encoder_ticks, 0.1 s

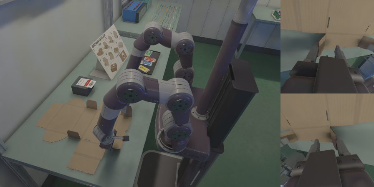R joints -9 12 51 102 62 24 -51, 350 -59 846, -1 37 -93, 1 -93 -37, 55. L joints 16 11 55 98 46 30 -59, 346 188 842, 0 -37 -93, 0 -93 37, 55. Torso joints 688. Base. Camera 129 670 1679, 14 -72 -68, -97 -24 6
1943,2186,2630,3206,2758,2323,1468,55,2228,2169,2674,3168,2566,2386,1382,55,688,0,0,2048

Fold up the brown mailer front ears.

1895,2187,2604,3214,2759,2318,1518,40,2183,2143,2677,3185,2596,2383,1399,40,688,0,0,2048
